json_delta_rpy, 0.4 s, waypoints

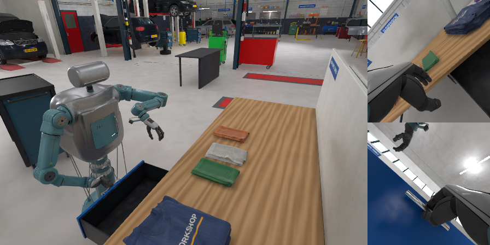R 319 -183 724, 95 0 -31, 31 0 95, 0, tips 16 39 123, 21 50 125, 7 48 123. L 448 129 932, 17 0 -99, -99 0 -17, 50, tips 15 -14 124, 21 -79 126, 4 -79 126. Base. Camera 1157 -795 1623, -42 78 -45, 89 46 -3

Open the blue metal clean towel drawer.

{"right": {"position": {"x": -18.5, "y": 1.1, "z": 3.1}, "rotation": {"roll": 0.0, "pitch": -0.5, "yaw": 0.9}, "thumb": {"thumb_x": 3.5, "thumb_y": 31.4, "thumb_z": -16.3}, "index": {"index_x": -2.2, "index_y": -23.2, "index_z": -13.9}, "middle": {"middle_x": -1.6, "middle_y": -7.5, "middle_z": -4.7}}, "left": {"position": {"x": -1.3, "y": 0.2, "z": 0.7}, "rotation": {"roll": 0.0, "pitch": -0.1, "yaw": 0.0}, "thumb": {"thumb_x": 0.1, "thumb_y": 0.3, "thumb_z": 0.0}, "index": {"index_x": 0.0, "index_y": -0.2, "index_z": 0.0}, "middle": {"middle_x": 0.0, "middle_y": -0.1, "middle_z": 0.0}}, "base": {"forward": 0.0, "left": -0.5, "turn_left": 0.0}}
